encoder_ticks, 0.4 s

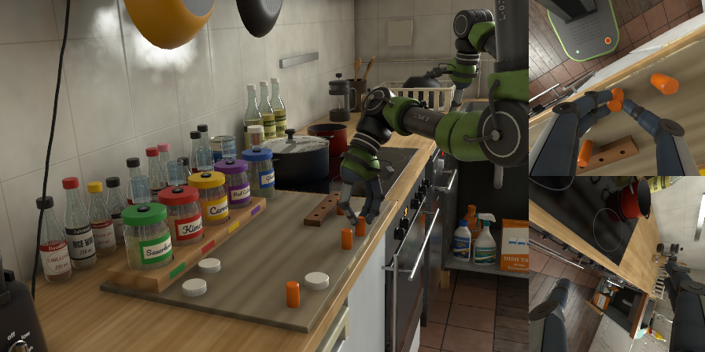R joints 37 -21 141 0 -111 -1, 351 -423 229, 61 -44 -65, 53 -38 76, 126, tips 0 -75 146, 12 74 147, -12 74 147. L joints -31 -17 112 -40 -98 -87, 339 148 49, 0 0 -100, 39 92 0, 13, tips 0 15 145, 12 -15 146, -12 -15 147. Torso joints 816. Base. Camera -113 1100 460, 57 -77 -28, -81 -58 -6
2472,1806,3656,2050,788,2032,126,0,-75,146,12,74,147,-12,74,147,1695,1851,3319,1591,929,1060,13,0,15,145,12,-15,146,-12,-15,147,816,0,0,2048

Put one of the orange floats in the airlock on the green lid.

2472,1806,3656,2050,788,2032,126,0,-75,146,12,74,147,-12,74,147,1763,1860,3357,1587,937,978,0,0,8,143,12,-8,144,-12,-8,145,816,0,0,2048
